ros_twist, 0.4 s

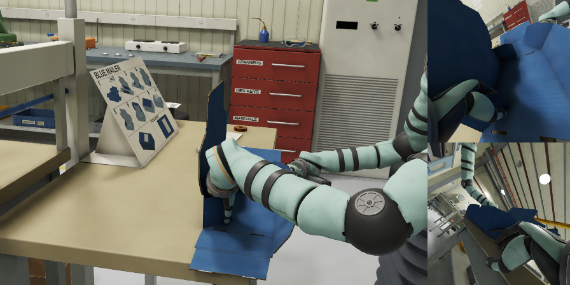R 427 -197 782, 37 72 -59, 27 53 81, 26, tips 13 20 104, 17 59 105, 4 58 105. L 538 59 815, -18 -15 -97, -58 82 -2, 0, tips 11 -33 104, 18 -43 105, 4 -43 103. Base. Camera 427 947 1255, 15 -94 -29, -98 -17 4

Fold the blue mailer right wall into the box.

right_twist: {linear: {x: 0.035, y: 0.036, z: 0.133}, angular: {x: -0.09, y: -0.05, z: 0.49}}
right_gripper: {position: 0.038}
right_thumb: {thumb_x: 0.000, thumb_y: -0.012, thumb_z: 0.000}
right_index: {index_x: 0.000, index_y: 0.011, index_z: 0.000}
right_middle: {middle_x: 0.000, middle_y: 0.017, middle_z: 0.001}
left_twist: {linear: {x: 0.000, y: 0.000, z: 0.000}, angular: {x: 0.00, y: 0.00, z: 0.00}}
left_gripper: {position: 0.000}
left_thumb: {thumb_x: 0.000, thumb_y: 0.000, thumb_z: 0.000}
left_index: {index_x: 0.000, index_y: 0.000, index_z: 0.000}
left_middle: {middle_x: 0.000, middle_y: 0.000, middle_z: 0.000}
cmd_vel: {linear: {x: 0.000, y: 0.000}, angular: {z: 0.000}}
